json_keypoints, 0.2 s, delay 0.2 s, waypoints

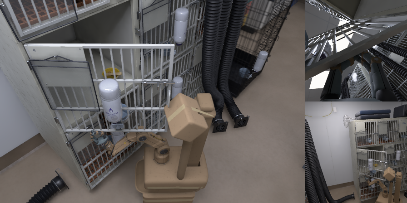R 442 93 948, 34 8 94, 91 24 -35, 0, tips 0 -1 120, 10 3 123, -10 3 123. Camera 147 831 1973, -2 -69 -73, -100 2 0
{"arm": {"points": [401.7, 83.5, 835.9, 432.8, 91.0, 951.9, 451.0, 95.8, 945.0], "thumb": [0.0, -1.5, 119.7], "index": [9.7, 3.2, 122.8], "middle": [-9.7, 3.1, 122.8]}}

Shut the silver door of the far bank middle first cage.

{"arm": {"points": [403.5, 86.7, 835.6, 431.5, 95.7, 952.5, 452.8, 102.3, 944.5], "thumb": [0.0, -9.1, 121.4], "index": [9.7, 7.9, 123.2], "middle": [-9.7, 7.8, 123.2]}}
